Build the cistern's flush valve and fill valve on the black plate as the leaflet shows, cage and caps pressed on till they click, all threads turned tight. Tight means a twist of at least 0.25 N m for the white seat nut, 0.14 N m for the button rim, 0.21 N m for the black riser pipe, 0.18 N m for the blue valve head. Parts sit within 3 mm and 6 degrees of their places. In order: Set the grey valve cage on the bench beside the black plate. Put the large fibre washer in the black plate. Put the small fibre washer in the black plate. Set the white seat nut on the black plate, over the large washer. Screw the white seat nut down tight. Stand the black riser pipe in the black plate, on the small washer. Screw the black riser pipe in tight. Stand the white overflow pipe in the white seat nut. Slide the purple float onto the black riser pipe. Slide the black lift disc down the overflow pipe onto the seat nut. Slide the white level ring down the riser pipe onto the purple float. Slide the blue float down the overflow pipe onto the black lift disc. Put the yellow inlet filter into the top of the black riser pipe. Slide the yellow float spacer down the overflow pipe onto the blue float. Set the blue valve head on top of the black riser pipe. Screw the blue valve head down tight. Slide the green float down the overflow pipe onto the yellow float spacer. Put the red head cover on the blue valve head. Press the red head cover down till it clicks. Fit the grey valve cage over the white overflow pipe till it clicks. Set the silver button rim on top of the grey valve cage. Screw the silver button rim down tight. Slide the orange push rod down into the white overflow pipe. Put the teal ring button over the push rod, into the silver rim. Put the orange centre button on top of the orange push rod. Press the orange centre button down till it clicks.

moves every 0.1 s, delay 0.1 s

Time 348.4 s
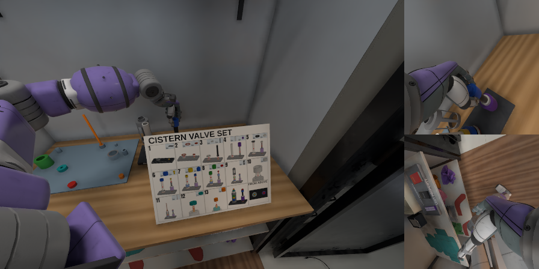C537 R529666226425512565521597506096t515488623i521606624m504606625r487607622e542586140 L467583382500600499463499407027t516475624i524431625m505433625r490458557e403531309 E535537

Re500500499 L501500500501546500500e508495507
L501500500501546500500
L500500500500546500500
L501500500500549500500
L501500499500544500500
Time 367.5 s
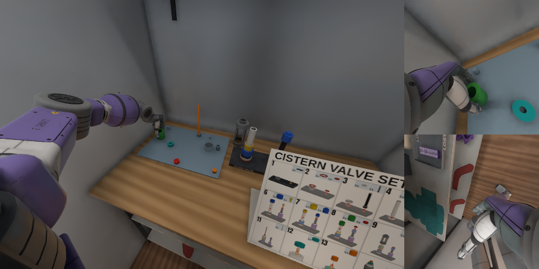C537 R529666226425512565521597506096t515488623i521606624m504606625r487607622e541586140 L436619411500600500496500400061t515491624i524415625m506415625r490460566e418541320 E535537

L500503500
hold
hold
Lt500496500i500503500m500503500
Lt500494500i500505500m500505500
hold
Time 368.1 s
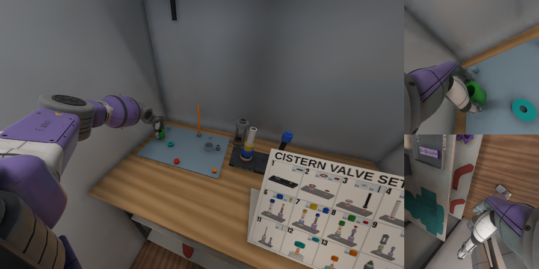C537 R529666226425512565521597506096t515488623i521606624m504606625r487607622e541586140 L436620411500600500496500400058t515490624i524417625m506417625r490460566e419542321 E535537

Lt500496500i500505500m500505500
Lt500496500i500505500m500505500
Li500505500m500505500
Lt500501500i500505500m501500500
Lt500498500i500501500m500501500
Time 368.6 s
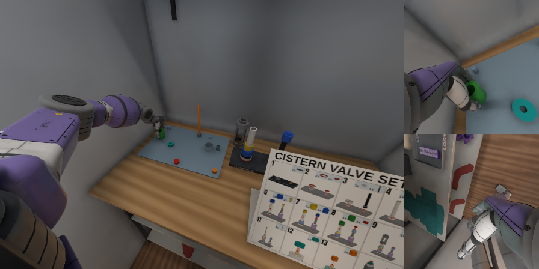C537 R529666226425512565521597506096t515488623i521606624m504606625r487607622e541586140 L436620411500600500496500400047t515485625i524423626m506423625r490460566e419542321 E535537

Lt500492499i499502499m500503499r500499499
Lt501487498i499503499m500505498r500500497
Lt501489499m500505499
Lt501490499i500506500m500506499r500500497
Lr500500497
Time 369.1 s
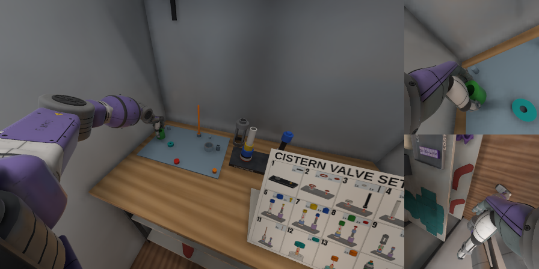C537 R529666226425512565521597506096t515488623i521606624m504606625r487607622e541586140 L436620411500600500496500400045t515484624i524423625m506423625r490460563e419542321 E535537

hold
Li499505499r500500497
L501498500
L503488499m500505499r500499497
L507478497
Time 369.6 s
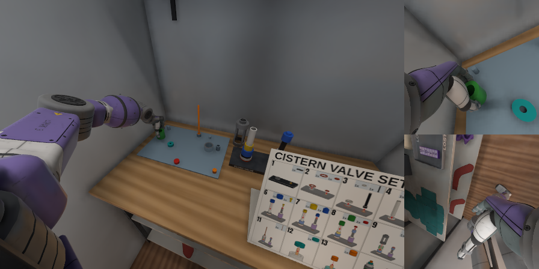C537 R529666226425512565521597506096t515488623i521606624m504606625r487607622e541586139 L437619411500600500496500400045t515484625i524424625m506424625r490460559e418542321 E535537

L518474492
L530475487r500499499
L540477484
L546479482e500489500
L549481481r499499499e506488504
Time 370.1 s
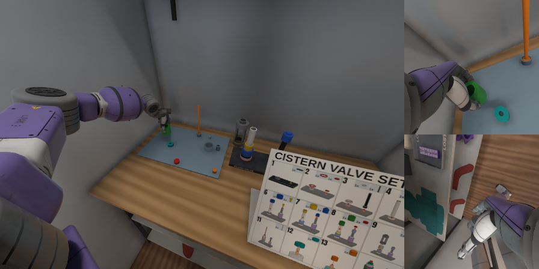C537 R529666226425512565521597506096t515488623i521606624m504606625r487607622e541586140 L453606405500600500496500400045t515484625i524424625m506424625r490458557e414535319 E535537

L548482481e509492506
L549482481e512493507
L548482481
L548481481
L548483480
